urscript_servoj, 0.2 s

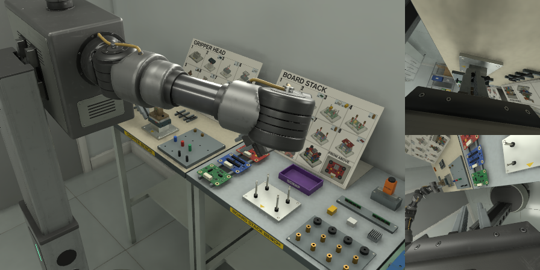R joints 95 74 -118 117 -38 24 -45, 397 -305 1108, 0 71 -71, 0 -71 -71, 22. L joints 50 61 -94 89 -30 23 28, 420 317 910, 6 -71 -71, 100 9 0, 8. Torso joints 927. Base. Camera -271 -1026 1774, 49 68 -54, 80 -60 -1
servoj([1.6573, 1.2959, -2.0605, 2.0490, -0.6573, 0.4240, -0.7771]) # right
rq_move(203) # right
servoj([0.8798, 1.0651, -1.6323, 1.5606, -0.5172, 0.3931, 0.4968]) # left
rq_move(236) # left
set_torso([0.927])
set_base([0.000, 0.000, 0.0000])

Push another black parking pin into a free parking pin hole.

servoj([1.6566, 1.2976, -2.0614, 2.0440, -0.6575, 0.4294, -0.7822]) # right
servoj([0.8770, 1.0535, -1.6279, 1.5747, -0.5139, 0.3737, 0.5088]) # left
rq_move(255) # left
set_base([0.000, 0.000, -0.0002])
